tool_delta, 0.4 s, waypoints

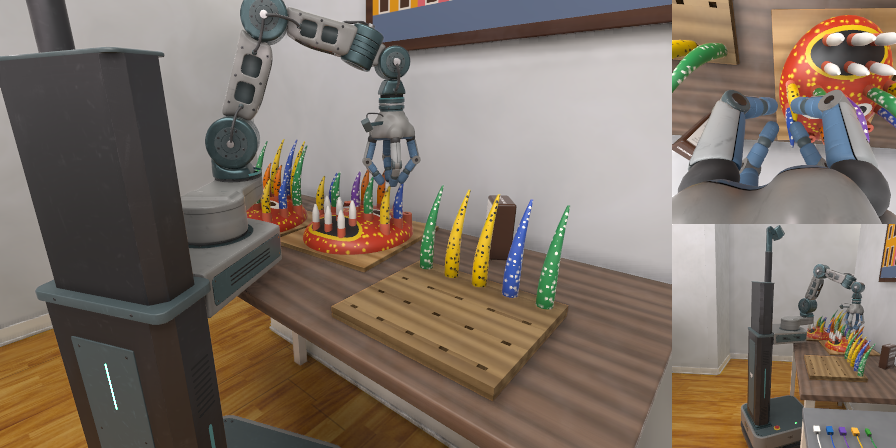R 129 210 972, 1 100 0, -7 0 100, 31, tips 0 -25 157, 25 0 157, 0 25 157, -24 0 157. Base. Camera 1203, -1 32 95, 100 3 0

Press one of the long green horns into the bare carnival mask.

R420379467500501507502t500499501i500500500m500500500r498500500 B500500500
